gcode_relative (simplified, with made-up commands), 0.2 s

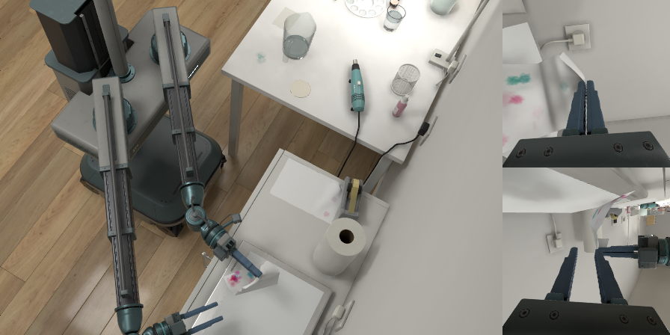R 680 -562 921, 59 80 -14, -77 60 19, 29. L 730 -419 962, 97 -22 3, -3 0 100, 2. Camera 810 -786 2423, -16 40 -90, 87 49 6

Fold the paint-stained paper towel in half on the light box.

T1 G91 G1 X2.7 Y-5.1 Z1.7 A-0.2 B-0.3 C-2.4 S28.6
T2 G91 G1 X-1.9 Y1.7 Z23.0 A-1.3 B-5.4 C5.4 S0.0
